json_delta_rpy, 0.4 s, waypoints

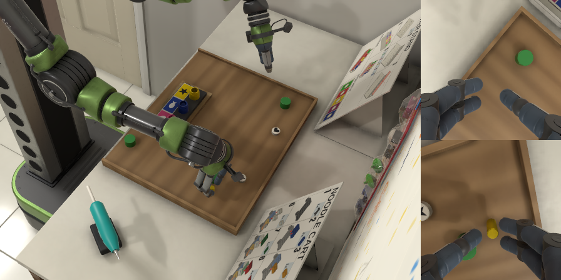R 642 -142 60, -1 -5 -100, -21 -98 6, 19, tips 0 -19 146, 12 18 147, -12 17 146. L 593 259 134, 21 15 -97, 56 -83 0, 19, tips 0 19 146, 12 -18 147, -12 -18 146. Base. Camera 962 -787 1201, -28 54 -80, 87 50 3

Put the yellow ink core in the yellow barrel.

{"right": {"position": {"x": -0.3, "y": 0.1, "z": -8.9}, "rotation": {"roll": 0.0, "pitch": 0.1, "yaw": 0.0}, "thumb": {"thumb_x": 0.0, "thumb_y": -0.5, "thumb_z": 0.1}, "index": {"index_x": 0.0, "index_y": -0.2, "index_z": 0.0}, "middle": {"middle_x": 0.0, "middle_y": -0.1, "middle_z": -0.1}}, "left": {"position": {"x": 0.2, "y": 0.1, "z": -0.1}, "grip": 0.16, "thumb": {"thumb_x": 0.0, "thumb_y": 0.1, "thumb_z": 0.0}, "index": {"index_x": 0.0, "index_y": -0.7, "index_z": -0.1}, "middle": {"middle_x": 0.0, "middle_y": 0.1, "middle_z": 0.0}}}
